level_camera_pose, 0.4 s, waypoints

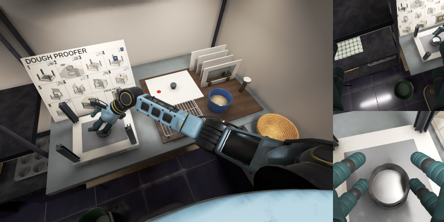R -288 555 334, -76 64 -10, -12 1 99, 50, tips 19 -34 131, 19 33 131, -19 34 131, -19 -33 131. L -529 -2 29, -14 68 72, 99 14 6, 112, tips 19 66 131, 19 -66 131, -19 -66 131, -19 66 131. Base. Head -20 54. Camera 656, 0 81 58, 100 0 0
R428639334424564490488501599050t500500500i500500500m500500500r500500500 L368499257486568572599514506112t500500500i500500500m500500500r500500500 B500500500 E500500

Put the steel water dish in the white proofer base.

R428641334424564491488500599051m500494499r500505499
